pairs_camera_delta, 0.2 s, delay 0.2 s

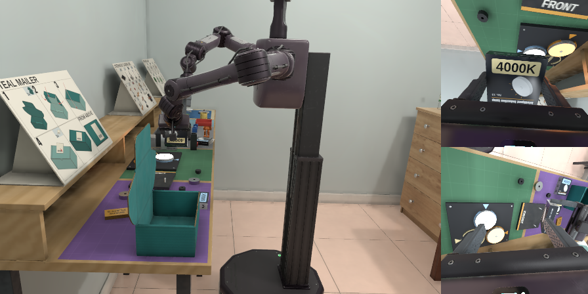R -152 -172 1507, -3 97 -23, 26 -22 -94, 102. L -174 -49 1352, -2 44 90, -100 -3 -1, 88. Base. Camera 504, 3 -96 -28

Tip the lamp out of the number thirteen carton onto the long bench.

R: position x=-6 y=-6 z=-35 rotation rx=-4.0 ry=-28.3 rz=+8.3 | L: position x=+0 y=+0 z=+0 grip=-4 | base forward=+0 left=+0 turn_left=+0.0
